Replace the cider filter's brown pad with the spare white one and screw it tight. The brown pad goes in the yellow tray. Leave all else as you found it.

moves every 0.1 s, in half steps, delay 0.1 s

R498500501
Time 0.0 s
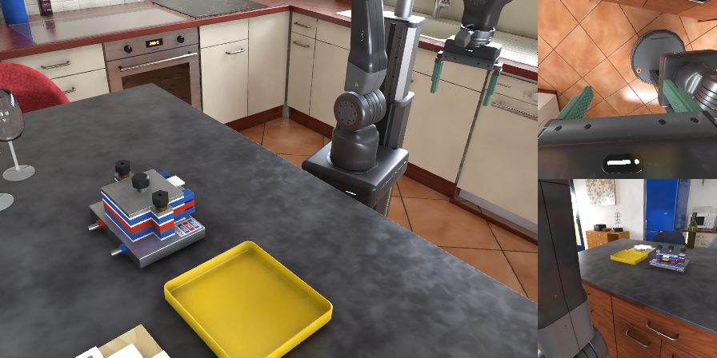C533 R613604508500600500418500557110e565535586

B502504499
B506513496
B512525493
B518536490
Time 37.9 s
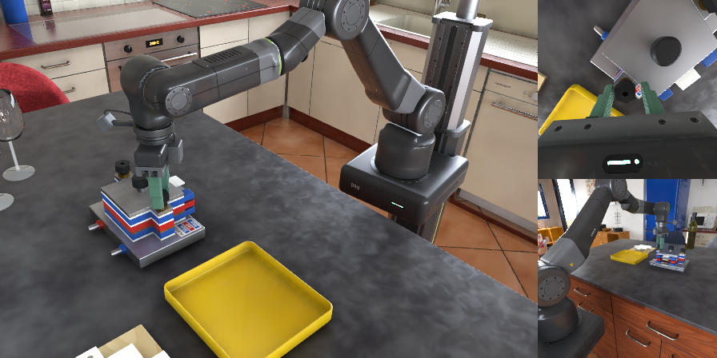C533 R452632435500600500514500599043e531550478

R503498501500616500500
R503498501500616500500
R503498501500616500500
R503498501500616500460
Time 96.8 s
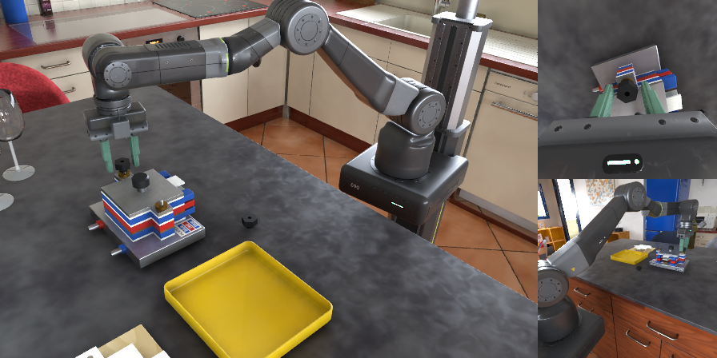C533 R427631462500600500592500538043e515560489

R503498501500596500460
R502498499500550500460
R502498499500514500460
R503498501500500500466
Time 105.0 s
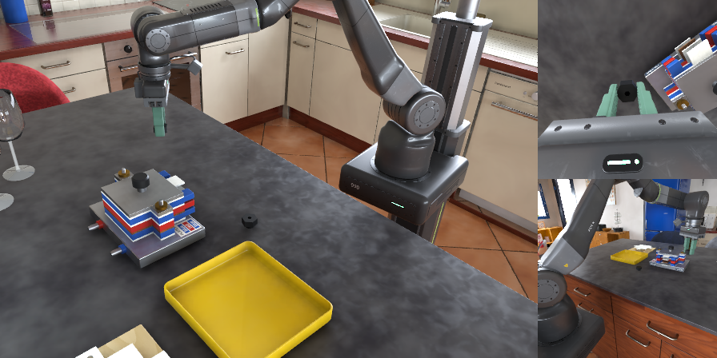C533 R442626494500600500512500401029e529537507

R511576517
R506580506
R503582501
R503578501
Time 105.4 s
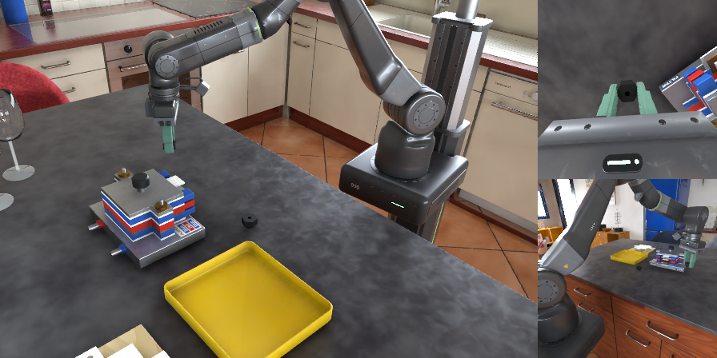C533 R444641499500600500509500400029e526540508

R504560500
R504542500
R502526499
R503518501501500502516
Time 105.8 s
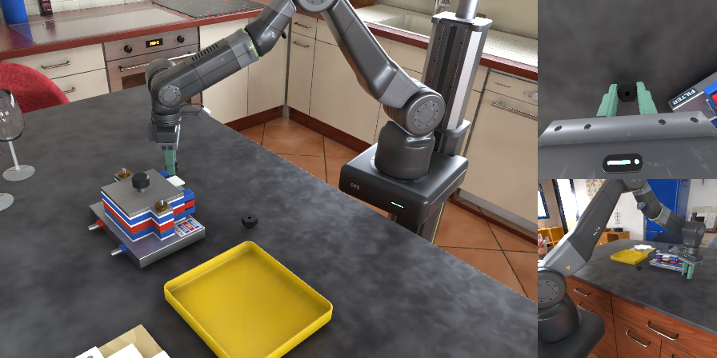C533 R444655499500600500509500400029e521545507

R503508501
R503500501500500500500
hold
hold
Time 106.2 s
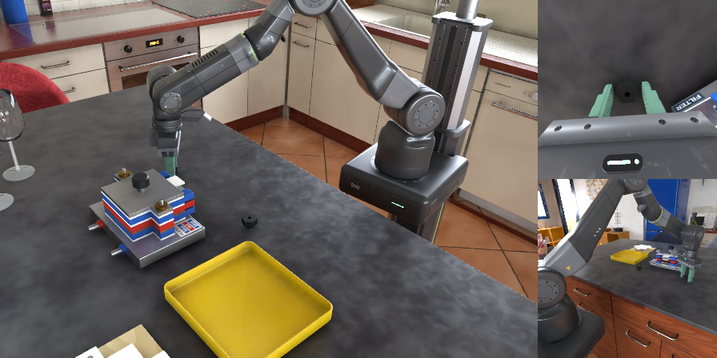C533 R444658499500600500509500400045e520546506

hold
R504472498
R504444498
R503418501
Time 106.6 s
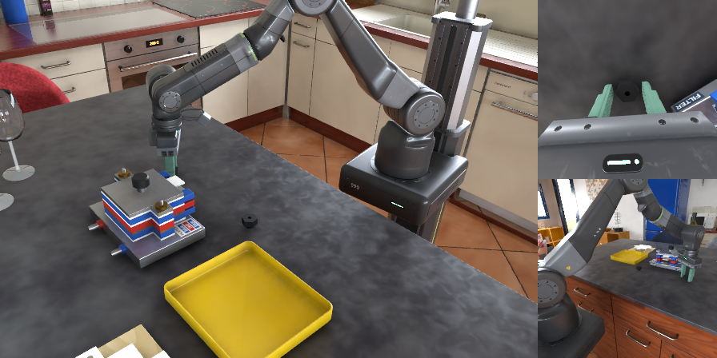C533 R444656499500600500509500400045e520545506

R503406501
R503400501
R503400496500506500506
R501406481500528500500
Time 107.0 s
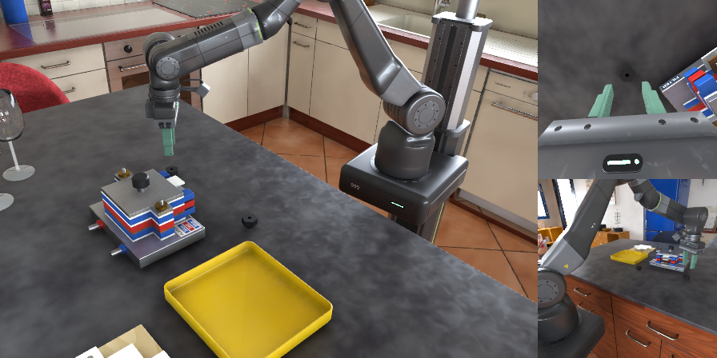C533 R444637499500600500509500400045e527538508

R499420462500552500500
R500450445500574500500
R498478437500586500500
R497494436500592500500
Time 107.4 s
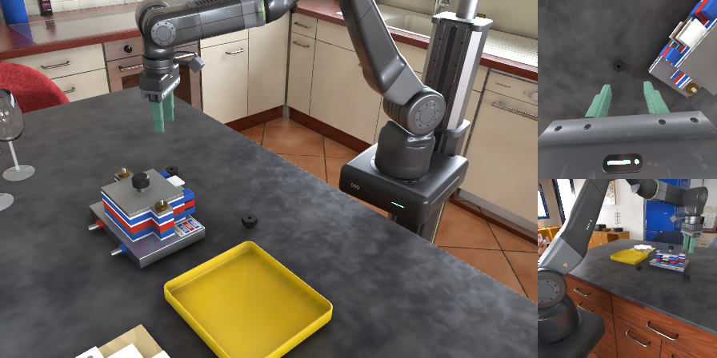C533 R443621492499600500474500404051e531536507

R498496435500594500500
R501498436500594500500
R498498435498592501500
R498498435498592501500
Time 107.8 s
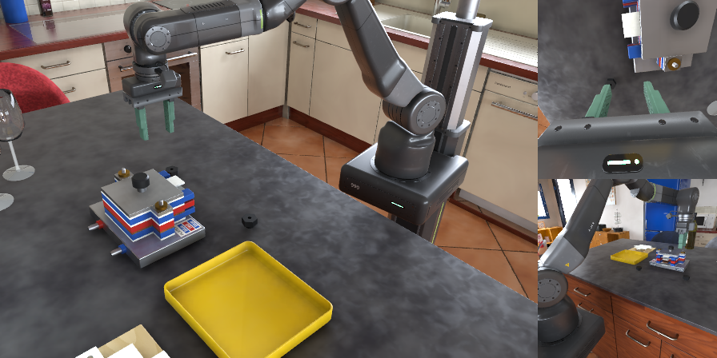C533 R442620478500600501418500443051e529539500

R498498435500594500500
R497498436500594500500
R498500435500594500500
R499498436498592501500
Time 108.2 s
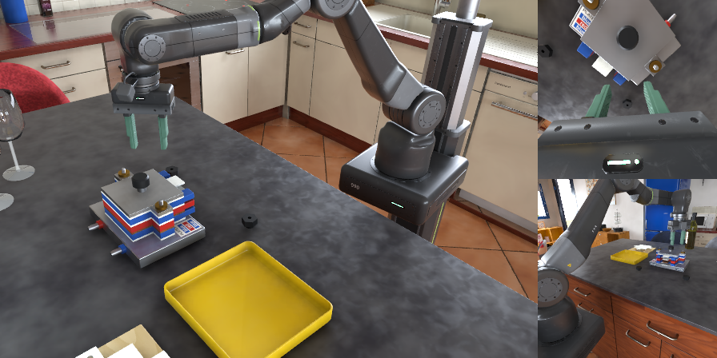C533 R440620463500600501400500509051e527545492

R499498439498588501500
R499498453500572500500
R500498466500550500500
R502498483498526501500
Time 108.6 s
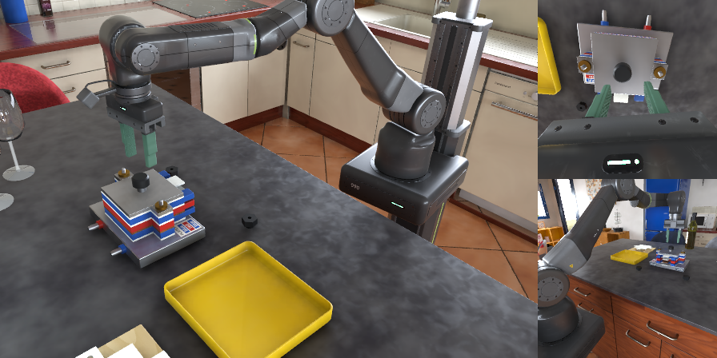C533 R439620450500600501425500566051e525551485

R503498494498508501500
hold
hold
hold
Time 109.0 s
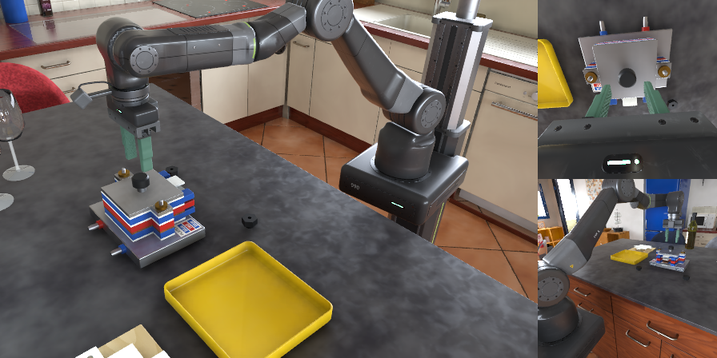C533 R439620448500600500433500574051e525552484

hold
R503518501
R501536502
R501546502500502500500
R503544501
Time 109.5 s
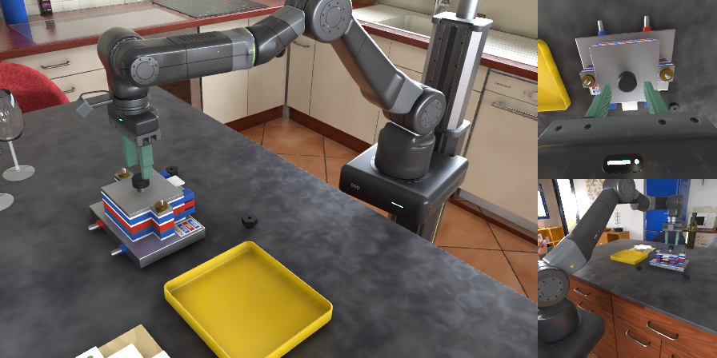C533 R439625448500600500433500574051e524553484

R504536500
R504524500
R503510501
R503502501
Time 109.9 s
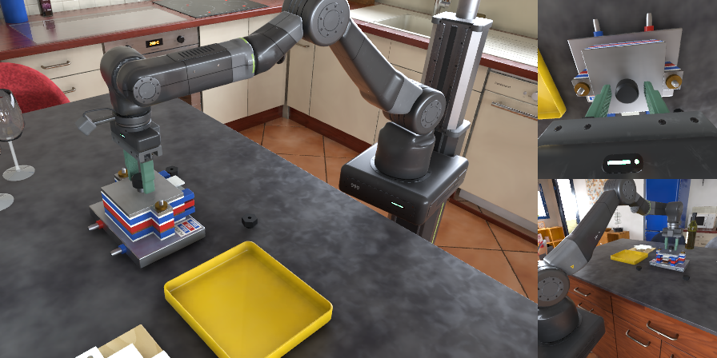C533 R439633448500600500434500575051e523554483

hold
R503498501500500500460
R503498501500500500460
R503498501500500500460
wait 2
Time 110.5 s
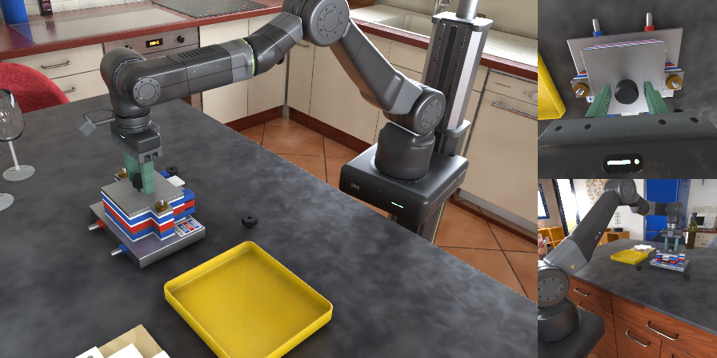C533 R439633448500600500434500575041e523554483

R503498501500500500467
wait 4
R503480501
R503460501
R503440501
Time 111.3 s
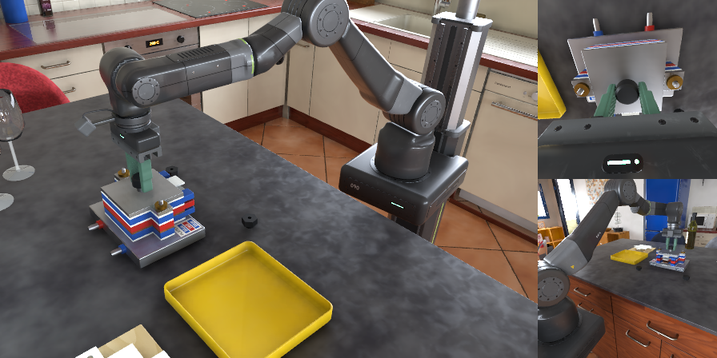C533 R439632448501600500434500575034e523555483

R507426505
R528440526
R550462546
R565480560
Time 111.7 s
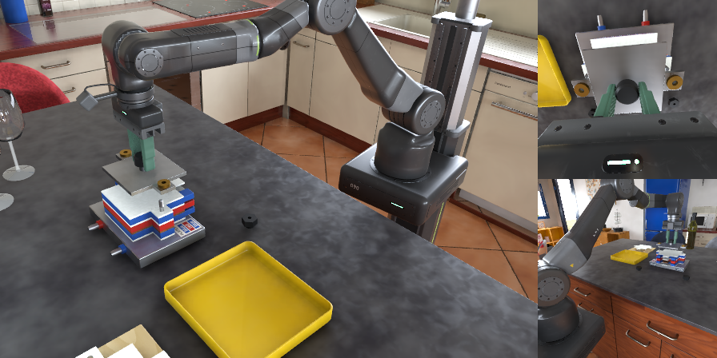C533 R443621451501600500433500575034e526549486

R569486563
R567492564
R566492562
R568490561
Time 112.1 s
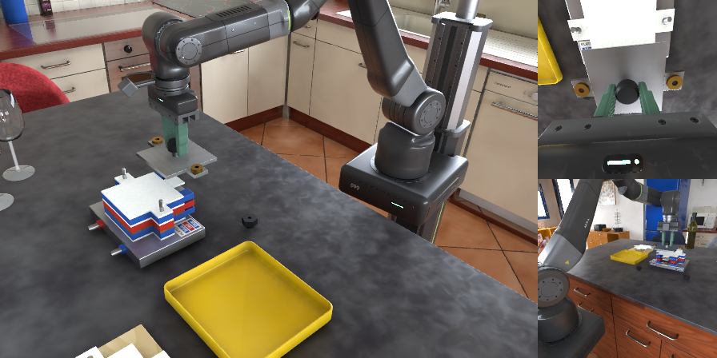C533 R457621465500600500434500575034e538535495

R568490561
R568492561
R565500560
R556522552
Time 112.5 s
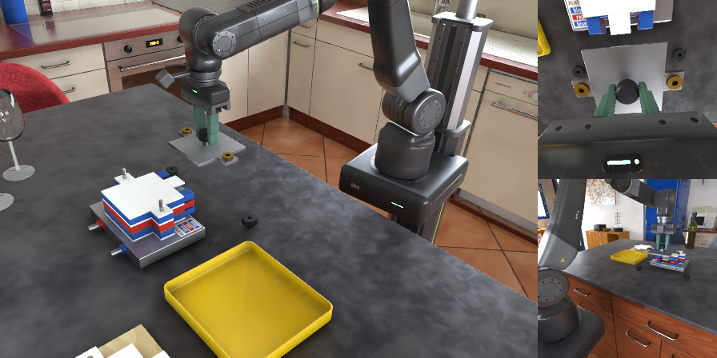C533 R471621478500600500434500575034e550525504

R544548538
R525568521
R511576508
R504578503
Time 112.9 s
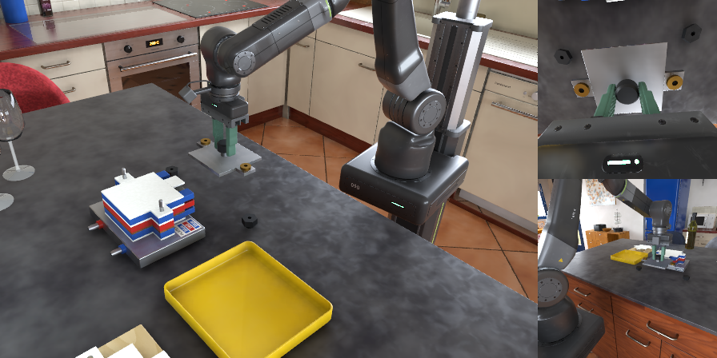C533 R478634485500600500433500575034e553523507

R503576501
R503560501
R505542502
R504522500
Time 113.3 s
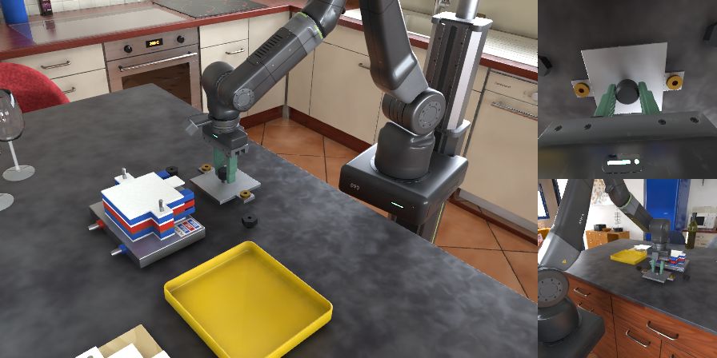C533 R478651485501600500434500575034e544528502

R504518500500498500517
R503508501
hold
hold
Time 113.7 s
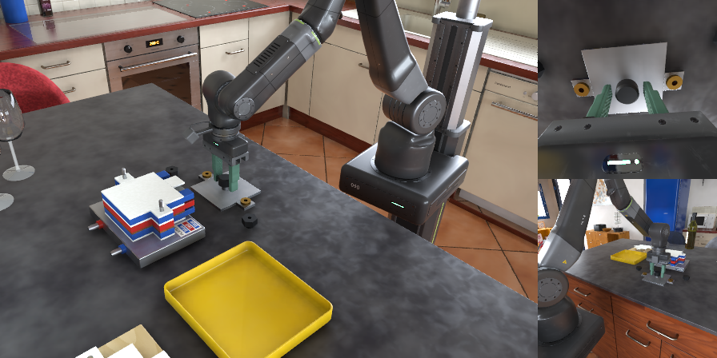C533 R478655485500600500433500574051e542530501

hold
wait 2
R503472501
R503442501
R503416501501502502500
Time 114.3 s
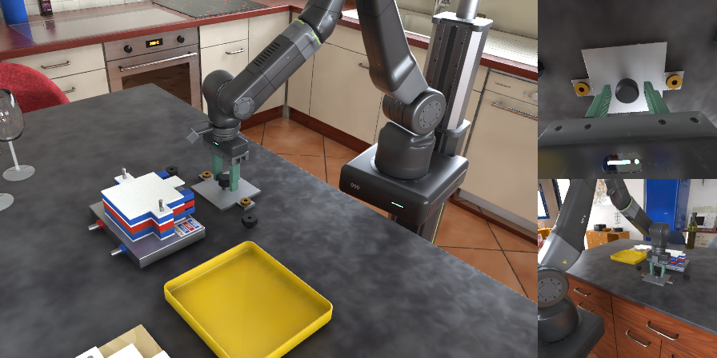C533 R478653485501600500433500574051e543530501

R500406496500506500495
R491408475500522500500
R477420453500542500500
R466448430500560500500
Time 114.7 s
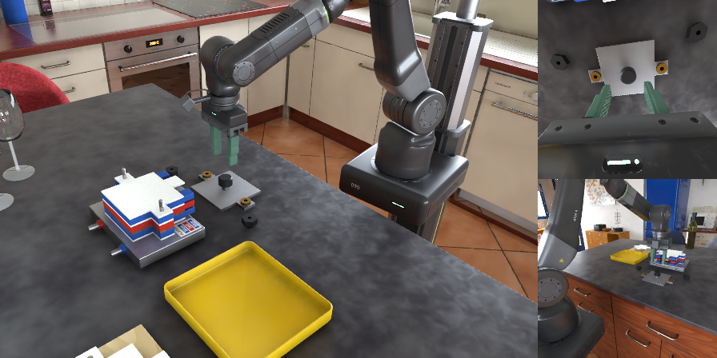C533 R477634483500600500439500579051e551524505

R458476416500574500500
R454494409500580500500
R454500409498582501500
R454500409498582501500
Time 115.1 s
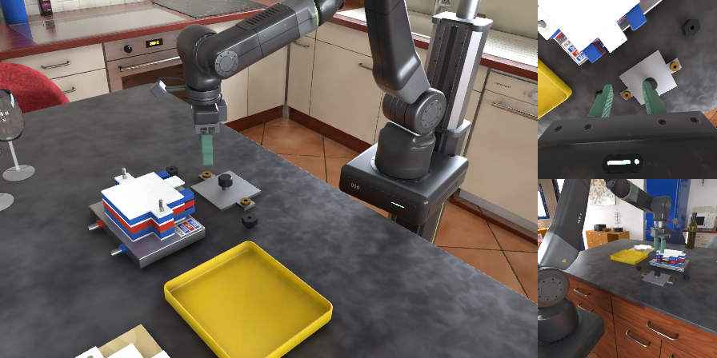C533 R468627466501600501486499599046e546529497

R454498409498582501500
R454498409498582501500
R457498414498580501500
R467500431498564501500
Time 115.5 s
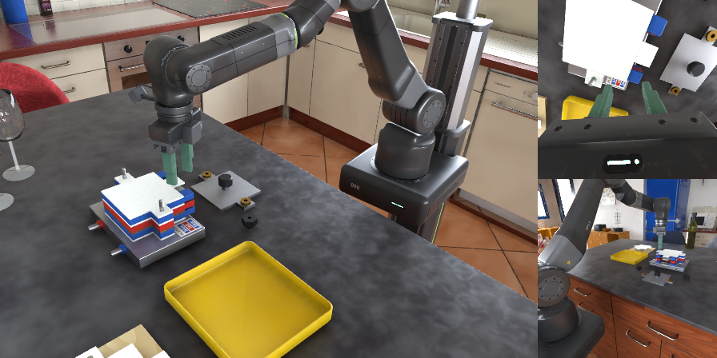C533 R457627446500600500546500589046e537541485

R477500453500544500500
R489498476500524500500
R498498492
hold
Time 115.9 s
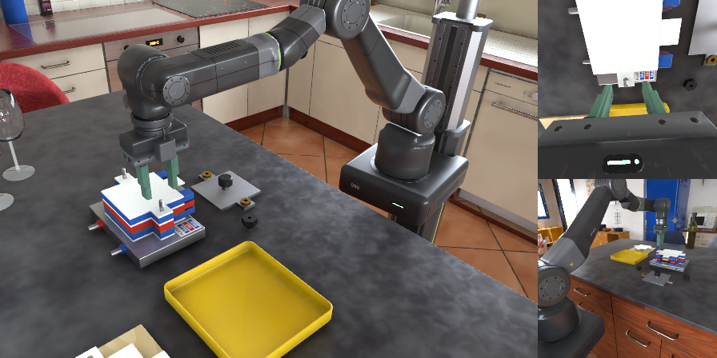C533 R451627435501600500574499567046e531550478

hold
R501518502
R501540502499500503500
R501550502
